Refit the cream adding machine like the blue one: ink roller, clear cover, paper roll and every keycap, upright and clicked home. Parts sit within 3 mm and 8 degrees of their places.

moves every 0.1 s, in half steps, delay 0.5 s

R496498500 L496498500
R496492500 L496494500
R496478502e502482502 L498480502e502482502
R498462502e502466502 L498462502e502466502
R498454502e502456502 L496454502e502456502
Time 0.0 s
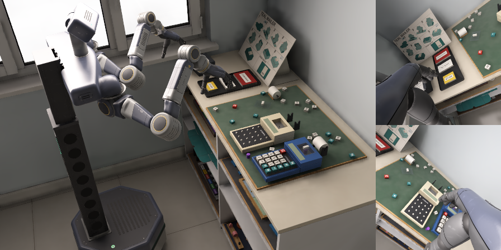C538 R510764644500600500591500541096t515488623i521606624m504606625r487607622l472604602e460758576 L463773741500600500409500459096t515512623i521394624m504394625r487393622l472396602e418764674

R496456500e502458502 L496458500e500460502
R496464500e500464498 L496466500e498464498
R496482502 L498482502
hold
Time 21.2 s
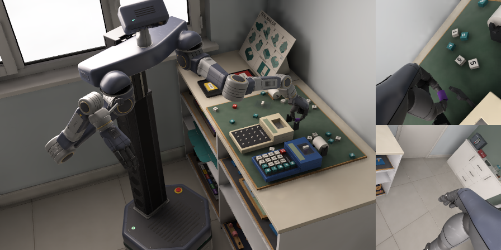C538 R422773551500600500574500432096t515488623i521606624m504606625r487607622l472604602e354781578 L608835673488599505401488494007t515468624i515438625m507456565r490459558l479460553e530755629

L467560575500468500500e521538519
L467564571500470500500e523540523
L471560561500474500500e521536523
L478550549500478500500
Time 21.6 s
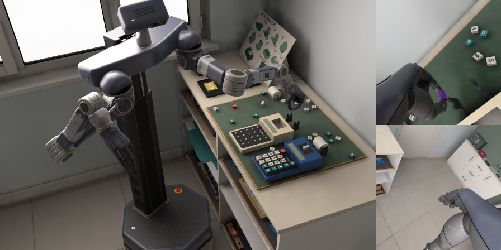C538 R422773551500600500574500432096t515488623i521606624m504606625r487607622l472604602e354781578 L603825683487599502403488477007t515468624i515438625m507455563r490458556l478458551e530749629

L487532531500486500500
L493516514
L498510504
L498510502
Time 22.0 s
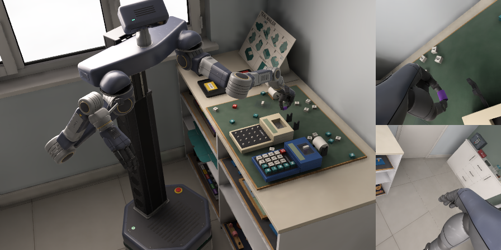C538 R422773551500600500574500432096t515488623i521606624m504606625r487607622l472604602e354781578 L596836699487599499412488455007t515468624i515438625m507455562r490457556l478458551e534756633

L498508502
hold
hold
Lt501488497
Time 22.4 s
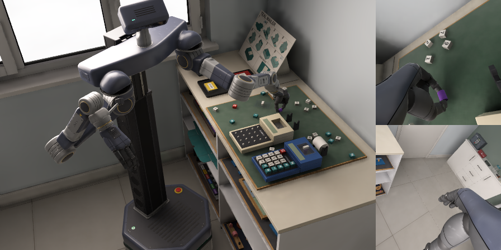C538 R422773551500600500574500432096t515488623i521606624m504606625r487607622l472604602e354781578 L593844706487599497417488446007t515468624i515438625m507455562r490457556l478458551e537761636

Lt500494498i501506498
L500496500t500501500i500499500
L500492502t500501500i500498500
L498488502t500503500i500497500
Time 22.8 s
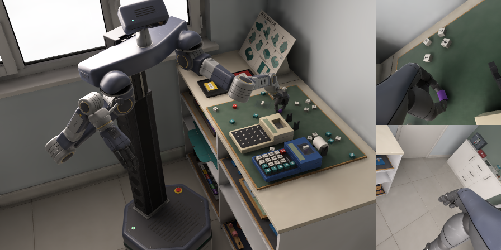C538 R422773551500600500574500432096t515488623i521606624m504606625r487607622l472604602e354781578 L593846706487599498417488446007t515468624i515438625m507455562r490457556l478458551e537762637

L498486502500502498500t500503500i500497500
L500482502498508496500
L498470502492524494500t500502500m500501504r500500503l500501503
L498460504484540491500t500502500i500499500m500502507r500501504e525488523
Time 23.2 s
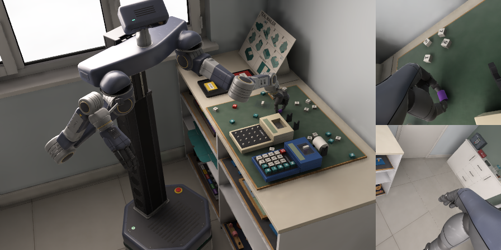C538 R422773551500600500574500432096t515488623i521606624m504606625r487607622l472604602e354781578 L593845706487599498417488446009t515470624i515436625m507455562r490457556l478458551e537762637

L500466506477556487500m499502508r500502507l501502506e544496548
L502482506471568487500m499500503l500501503e559510577
L502494508470576491500m500500502r500500504l500500503e564520599
L504498508466576493500m500500502r500500502l500500502e561520613
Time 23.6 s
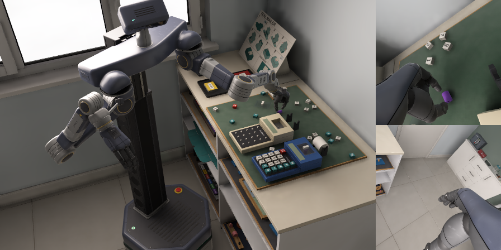C538 R422773551500600500574500432096t515488623i521606624m504606625r487607622l472604602e354781578 L593842706489599497414488450014t515473624i515433625m507455563r490457556l478458551e537761636

L504502506464576500500m500500502r500500502e551520622
L504504506466576505500m500500502
L504508504470570509500m500500502r500500502l501500501
L504514504472564511500m500500502
